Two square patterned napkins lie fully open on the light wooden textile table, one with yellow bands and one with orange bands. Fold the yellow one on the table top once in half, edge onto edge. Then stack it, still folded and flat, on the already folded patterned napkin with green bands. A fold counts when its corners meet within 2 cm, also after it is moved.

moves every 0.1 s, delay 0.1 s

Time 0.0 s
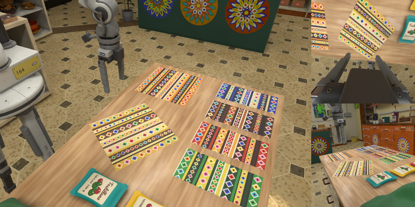C539 R465615417500600500455500411080e399499430

hold
R502506498500503500500
R506515496500507500500
R510528493500511500500
R514538490500515500500
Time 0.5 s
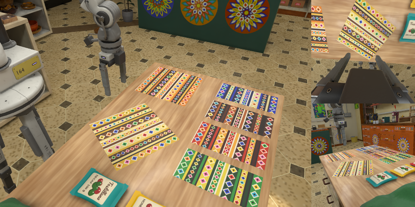C539 R467620415500600500448500415080e403503429

R517545488500519500500
R518547487500520500500
R517546487500520499500
R517546487500519499500
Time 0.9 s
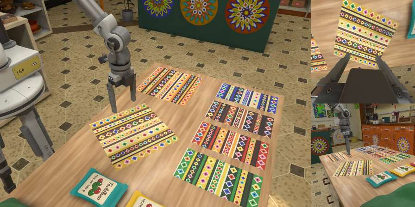C539 R473636411499600500430500429080e412512428

R514539489500516499500
R511530492499513500500
R507518495499508500500
hold
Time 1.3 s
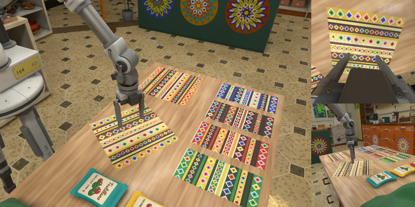C539 R478651407499600500416499445080e421525426

hold
hold
hold
R500509500
R501519500
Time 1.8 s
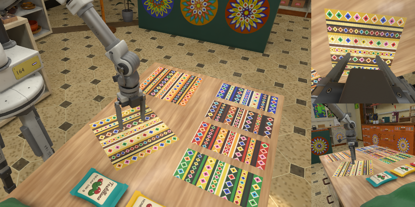C539 R479652407500600500416500446080e423527426

R501524500
R501521500
R501518500
R499515501500499499500
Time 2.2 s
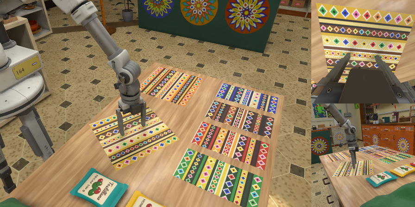C539 R479661407500600500416499446080e425532426

R496508505500494499500
R491506510500487501500
R488506514501482501500
R486506516501480501500
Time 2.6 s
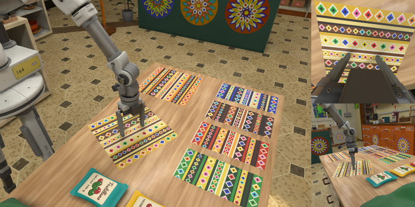C539 R478662409501600499422500437080e426533426

R485506517500479501500
R485506518500479501500
R486506517501481501500
R488506514501483501500
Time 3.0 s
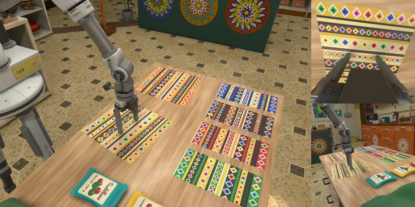C539 R474662415501600499443500418080e424530426

R492506509500489501500
R495506506
hold
hold
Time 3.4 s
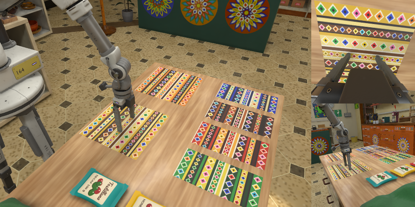C539 R472662417501600500453500412080e423528426

R497498502
R498490504500500501490
R505482512
R512480523500500500481
R517485532
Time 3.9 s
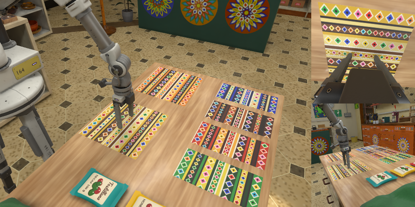C539 R472659419500600500453500412070e422526428

R520490538500500500482
R520494540
R519496537500500500493
R515497529
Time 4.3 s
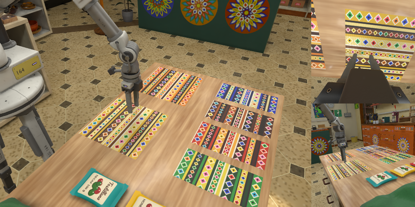C539 R479654433500600500453500412038e423526437

R511498521
R506499511
hold
hold
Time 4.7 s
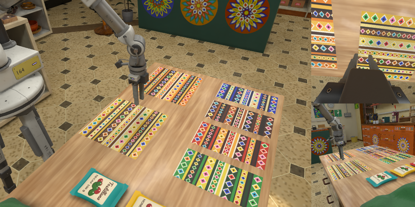C539 R484653442500600499453499412032e424528442

hold
R500506499
R500513498500501500500
R500519498
R500519498
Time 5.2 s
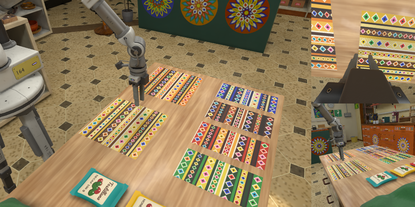C539 R484656442500600500453500412032e426531442

R500516499
R500513499500500500489
R500508500
R500503501500500500481
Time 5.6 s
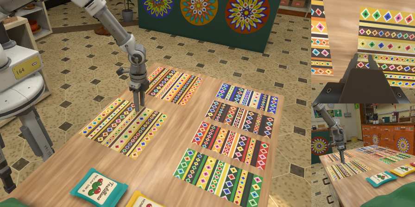C539 R484662442500600500452500412030e427534442

hold
R500502502500500500495
R500502502500500500495
R500502502500500500495
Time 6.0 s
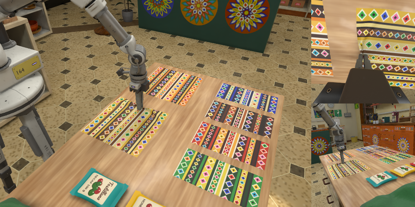C539 R484662442500600500452500412002e428534442

R500502502
R500501501501500500500
R498495498504500498500
R495488493507500496500
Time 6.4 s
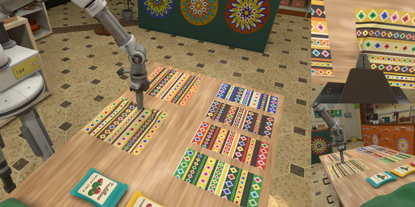C539 R484662442500600500452500412002e428534442

R493478487511500494500
R492474485513500494500
R491473482515500493500
R489475482516500493500
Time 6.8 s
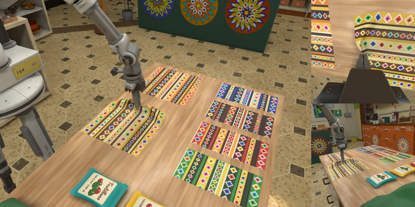C539 R482655438508599513453515413002e423526429

R488482478516500492500
R487490476516500491500
R486499474517500491500
R485503473517500492500
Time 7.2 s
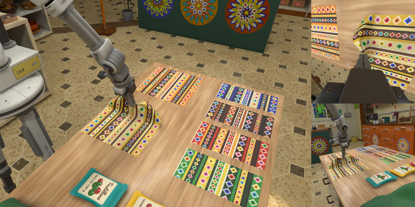C539 R477647430518593533456538419002e412522404

R485506472516500492500
R485506472515500492500
R485507472512500493500
R485507470509500495500
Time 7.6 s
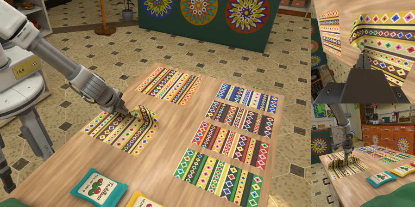C539 R471649419528581552461559429002e398533377

R485509470
R484510470
R484514471499500501500
R485517473498500501500
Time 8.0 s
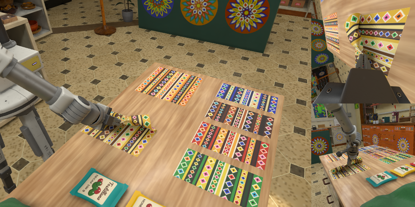C539 R464653406532575558464566434002e386542365

R488517478497500502500
R491515483497500502500
R495509492
R498504497
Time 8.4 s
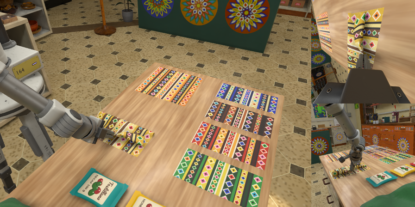C539 R460659398530577556463563432002e386544364

hold
hold
hold
R501498502500500500510
